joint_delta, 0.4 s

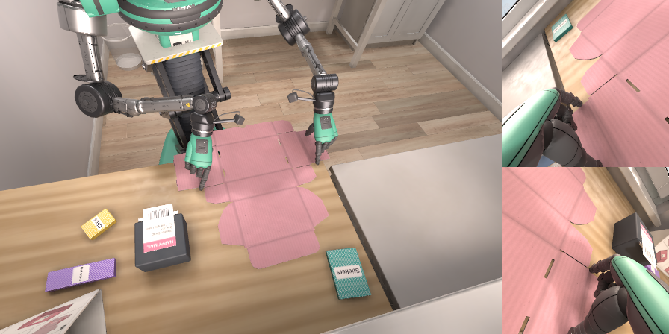R joints 28 22 -50 108 -5 -105 66, 437 -118 764, -16 -16 -97, 90 -43 -7, 73, tips 15 -12 123, 14 108 123, 6 44 74, -10 40 66, -21 39 59. L joints 23 40 -22 98 40 -64 6, 526 257 765, -7 2 -100, -95 29 7, 72, tips 15 12 123, 15 -106 123, 6 -43 75, -10 -40 66, -21 -39 60. Torso joints 248. Base. Camera 860 -214 1447, -45 30 -84, 48 87 5

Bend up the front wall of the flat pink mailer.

R499497499500501497500498t500500500i501496502m500500501r500500500l500500500 L500502500502500495501499t500500500i500502501m500500500r500500501l500500500 B500500500
